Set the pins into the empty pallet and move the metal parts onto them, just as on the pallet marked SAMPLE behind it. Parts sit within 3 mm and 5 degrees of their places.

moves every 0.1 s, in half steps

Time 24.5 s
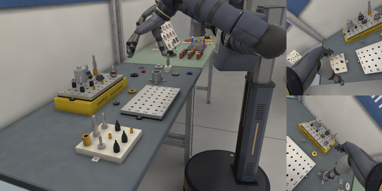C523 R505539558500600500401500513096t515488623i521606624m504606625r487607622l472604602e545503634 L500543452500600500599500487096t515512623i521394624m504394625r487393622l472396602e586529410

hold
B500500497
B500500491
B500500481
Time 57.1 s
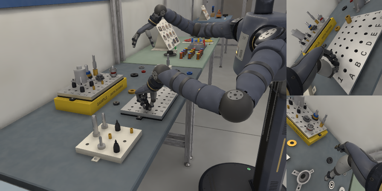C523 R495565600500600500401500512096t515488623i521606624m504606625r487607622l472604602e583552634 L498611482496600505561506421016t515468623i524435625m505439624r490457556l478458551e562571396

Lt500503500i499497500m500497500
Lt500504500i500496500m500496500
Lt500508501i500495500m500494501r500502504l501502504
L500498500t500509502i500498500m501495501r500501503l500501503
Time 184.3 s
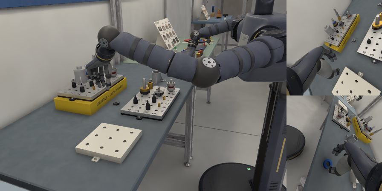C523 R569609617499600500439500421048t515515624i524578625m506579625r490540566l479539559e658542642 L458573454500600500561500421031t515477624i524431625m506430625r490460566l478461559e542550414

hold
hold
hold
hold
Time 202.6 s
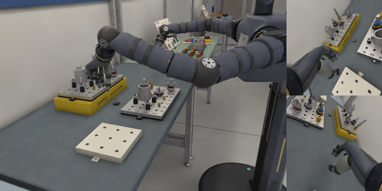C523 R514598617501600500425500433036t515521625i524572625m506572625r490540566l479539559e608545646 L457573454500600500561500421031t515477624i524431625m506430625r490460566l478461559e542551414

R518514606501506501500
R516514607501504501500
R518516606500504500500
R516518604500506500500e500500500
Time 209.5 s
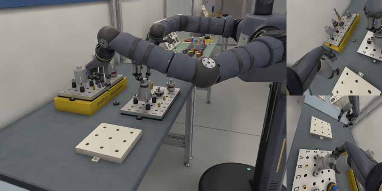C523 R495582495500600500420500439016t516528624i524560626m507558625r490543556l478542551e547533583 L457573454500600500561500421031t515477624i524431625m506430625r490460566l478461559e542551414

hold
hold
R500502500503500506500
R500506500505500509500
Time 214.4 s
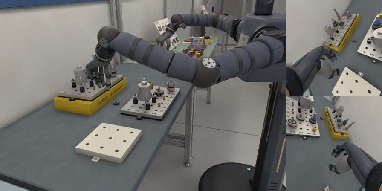C523 R526580605499600501410499456031t515524624i524570625m506570626r490540566l479539559e618540648 L457573454500600500561500421031t515477624i524431625m506430625r490460566l478461559e542551414

R531504602500506500500
R531504602500506497500
R529504601500506497500
R526508598
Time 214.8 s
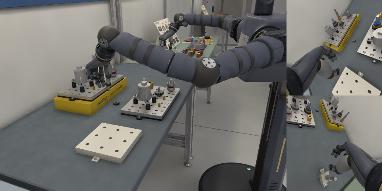C523 R533581628500600501409500460031t515524624i524570625m506570626r490540566l479539559e631542648 L457573454500600500561500421031t515477624i524431625m506430625r490460566l478461559e542551414

R527514595499504499500
R523516576499504499500
R515520549500504500500
R507516523
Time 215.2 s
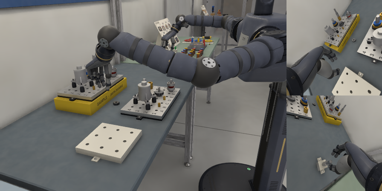C523 R537585642500600500407500462031t515524624i524570625m506570626r490540566l479539559e636542648 L457573454500600500561500421031t515477624i524431625m506430625r490460566l478461559e542551414

R502508509
hold
hold
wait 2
R499514499
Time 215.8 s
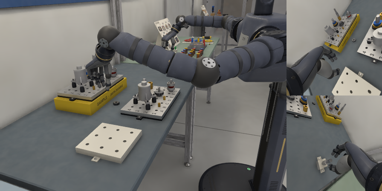C523 R537586643500600500407500462031t515524624i524570625m506570626r490540566l479539559e637542647 L457573454500600500561500421031t515477624i524431625m506430625r490460566l478461559e542551414

R497530500
R499544501
R499554501
R500556500
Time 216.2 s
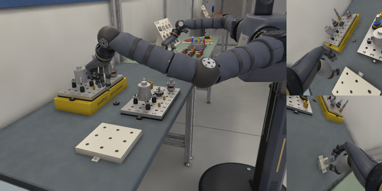C523 R536593643500600500407500462031t515524624i524570625m506570626r490540566l479539559e636543648 L457573454500600500561500421031t515477624i524431625m506430625r490460566l478461559e542551414

R500550500t500503500i500497500m500497500
R501536501t501505499i500499500m500497499
R501522501t501514497i499495499m500493498r500500498l500501498
R500510500t500503499i500499500m500498499r499500500l500501500
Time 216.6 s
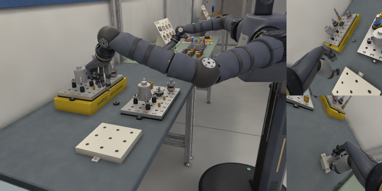C523 R536603643500600500407500462022t515529623i524568625m506566625r490540565l479539559e635543648 L457573454500600500561500421031t515477624i524431625m506430625r490460566l478461559e542551414

Rt501510498i499495499m500495499r500500498l500500499
Rt500494502i500500501m500503501r500500501l500500501
Rt500493502i500498501m500498501
Rt500494501i501502501m500497501
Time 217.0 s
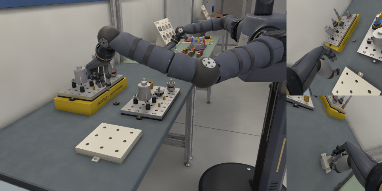C523 R536604643500600500407500462022t515528624i523566625m506565625r490540565l478539559e635543648 L457573454500600500561500421031t515477624i524431625m506430625r490460566l478461559e542551414

hold
Rm500495500
Rm501495500
Rm501495500
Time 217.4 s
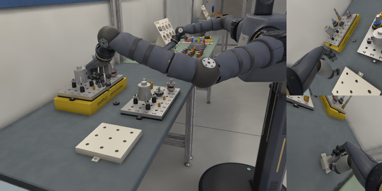C523 R536604643500600500407500462022t515526624i524567626m506559626r490540566l478539559e635543648 L457573454500600500561500421031t515477624i524431625m506430625r490460566l478461559e542551414

Rt500505499i499496499m500498499
Rt501516496i499491497m499494496r500500498l501500498
Rt502521494i499489497m499492495r500500497
Rt500510497i500496499m500495497l501500497
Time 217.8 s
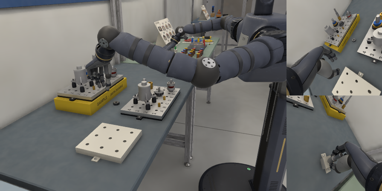C523 R536604643500600500407500462013t516531623i524562624m506557624r490540564l479539558e635543648 L457573454500600500561500421031t515477624i524431625m506430625r490460566l478461559e542551414

Rt500510497i499495499m500494497r500500497
Rt500513496i499493498m500493497r500500497l501500498
Rt501516495i498492498m499492496l500500498
Rt501519494i498491497m499490496r500500497l500500498
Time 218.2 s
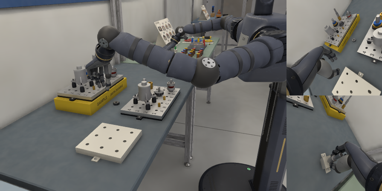C523 R536604643500600500407500462013t516531623i524562624m506557624r490540561l479540555e635543648 L457573454500600500561500421031t515477624i524431625m506430625r490460566l478461559e542551414

Rt501520493i498490497m499490495l500500498
R501498499t501514496i499493498m500493497r500501497l500501498
R501488499l500501498
R501474499
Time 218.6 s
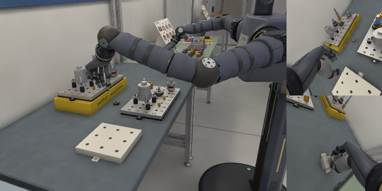C523 R536603643500600500407500462012t515532624i523563625m505556624r490541558l479540552e636543648 L457573454500600500561500421031t515477624i524431625m506430625r490460566l478461559e542551414

R500462497t501517494i499491497m500492496r500501499l500501499
R499458496t501519493i499489496m500491495l500501499
R494458484t501514495i499492497m500494496
R487460465t501515495i498491497m500493497r499501499
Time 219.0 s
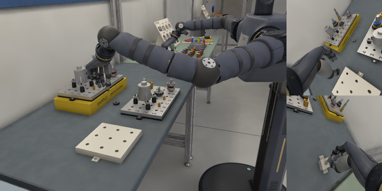C523 R536595642500600500407500462012t515532623i524563625m505556624r490542557l478542551e636543648 L457573454500600500561500421031t515477624i524431625m506430625r490460566l478461559e542551414

R478470437t501517494i498489497m500493497
R467478411t501520493i498488496m500491496r500501499
R464486398t501521492i498487495m500491495
R464490398t501524491i498484494m500488495e448494502
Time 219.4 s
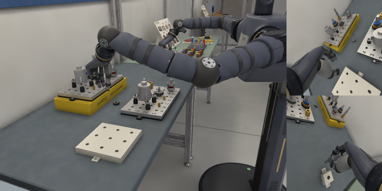C523 R530590624500600500407500462011t515533623i524562625m506555624r490543556l478542551e629542648 L457573454500600500561500421031t515477624i524431625m506430625r490460566l478461559e542551414

R464490398e441488500 Le500496497
R464490398e434488495
R464490398e428492492
R465492396e424488488
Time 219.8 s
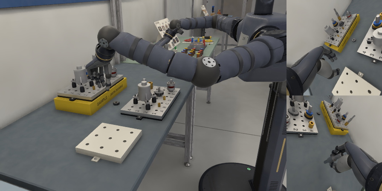C523 R522588601500600500407500462009t515533623i525562625m506553624r490543556l478542551e615540647 L457573454500600500561500421031t515477624i524431625m506430625r490460566l478461559e542550414

R465492399t503524491m499492496
R465492399
R464492398
R464492398i496483494
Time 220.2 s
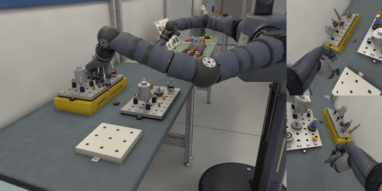C523 R514587579500600500407500462008t515534623i525562625m505551624r490543556l478542551e596538642 L457573454500600500561500421031t515477624i524431625m506430625r490460566l478461559e542550414

R464492398e409486453
R464492398e412484448
R467494401e419486444
R469502409i495482493m500495497e428490441
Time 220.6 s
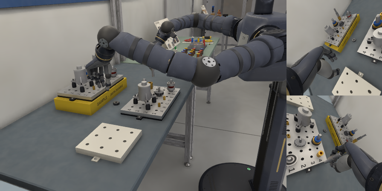C523 R506586556500600500407500462008t515534623i526563625m505551624r490543556l478542551e576535630 L457573454500600500561500421031t515477624i524431625m506430625r490460566l478461559e542550414

R476510435e450500457
R488512463
R498508486
R500502497i497481492m500496498
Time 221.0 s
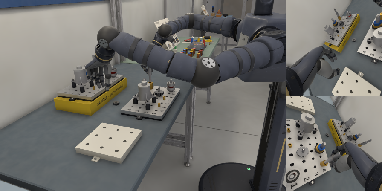C523 R502588546500600500407500462008t515534623i524563625m505551623r490543556l478542551e569535623 L457573454500600500561500421031t515477624i524431625m506430625r490460566l478461559e542550414

hold
hold
R501502504497500503500
R504506510493500504500
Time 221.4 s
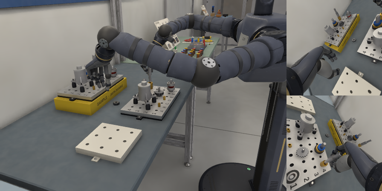C523 R502588546500600500407500462008t515534623i524563625m505551623r490543556l478542551e569536624 L457573454500600500561500421031t515477624i524431625m506430625r490460566l478461559e542550414

R504508510491500505500i496480492m501497499
R502508509493500504500
R503510503
R500508500m500499499
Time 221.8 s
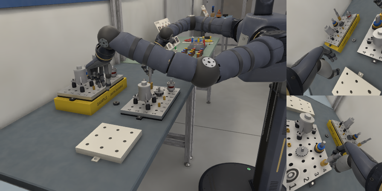C523 R502591548497600494408495462008t516534624i523563625m506550624r490543556l478542551e572538627 L457573454500600500561500421031t515477624i524431625m506430625r490460566l478461559e542550414

hold
hold
R500500500
hold
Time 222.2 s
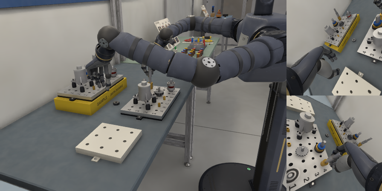C523 R502592548497600494408495462008t516534624i522563625m506551623r490543556l478542551e572539627 L457573454500600500561500421031t515477624i524431625m506430625r490460566l478461559e542550414

R501500499
R501510499
R501520501t500523491m500500501
R501524501
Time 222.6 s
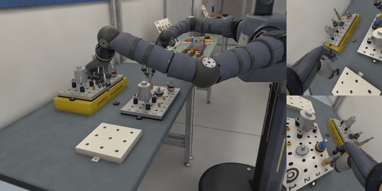C523 R502595548497600495408495462008t516534624i522563625m506551624r490543556l478542551e572540627 L457573454500600500561500421031t515477624i524431625m506430625r490460566l478461559e542550414

R500522500t500517493i499484494
R501516499t500506498i500495498m500500499
R501508499t501499500i499501500
R500502500t501498500i499502500m500502499
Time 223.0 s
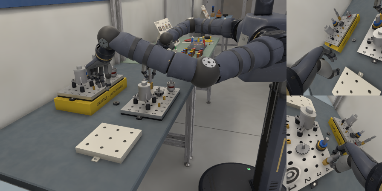C523 R502598548497600494408495462011t516532624i523565625m506551623r490543556l478542551e571542627 L457573454500600500561500421031t515477624i524431625m506430625r490460566l478461559e542550414

Rt501497500i499503500m500503500
Rt500496500i500504500m500505500
Rt500492500i500508500m500518501r500500503l500499504
Rt499494501i501505500r500499504l500499503
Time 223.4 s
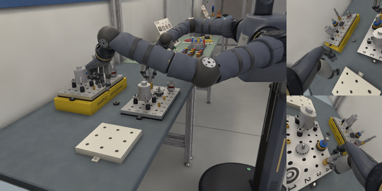C523 R502598548497600494408495462027t516526624i523572625m506564624r490543557l478541553e571542626 L457573454500600500561500421031t515477624i524431625m506430625r490460566l478461559e542550414

Ri501500500m501511502r500498507l501498506
Rr500499504l500499503
Rr499501503l500500503
Rr500500502l500500502
Rr500500502
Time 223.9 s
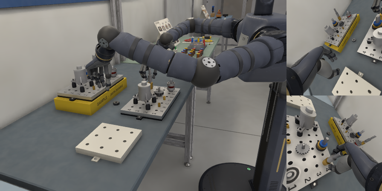C523 R502598548497600494408495462031t515524625i524570625m507570626r490541564l478540558e571542626 L457573454500600500561500421031t515477624i524431625m506430625r490460566l478461559e542550414

hold
Rr500499501l501500501
R500490500r500499501 L501504510500492500500t500506500i500494500m500494500
R500472500r500499501 L500514527500480500500
R500446500 L501522540500472500500
